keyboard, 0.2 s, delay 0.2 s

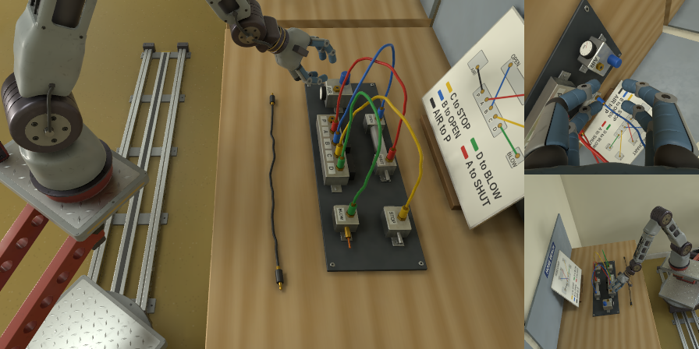R 151 669 878, 73 64 25, 41 -70 59, 30, tips 19 -23 147, 18 23 146, -18 23 147, -18 -23 147. Base. Camera 828, 0 78 62, 100 0 0

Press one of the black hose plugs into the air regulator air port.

> a30 f8 w7 k11 q15 j4
